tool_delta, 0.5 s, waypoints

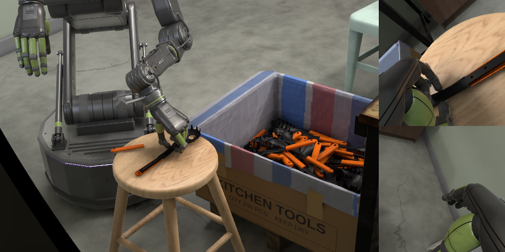R -404 610 1333, -1 100 0, 8 0 -100, 96, tips 15 -12 123, 21 106 124, 4 106 125, -13 107 122, -28 104 102. L -109 929 1367, 3 100 2, -77 1 64, 10, tips 17 -29 106, 18 -64 108, 6 -45 63, -10 -43 56, -22 -42 51. Camera 1379, -4 53 85, 100 7 0

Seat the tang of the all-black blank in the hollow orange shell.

R500500500 L500500500500500500507t499506501i500495499m500500500r500500500l500500500
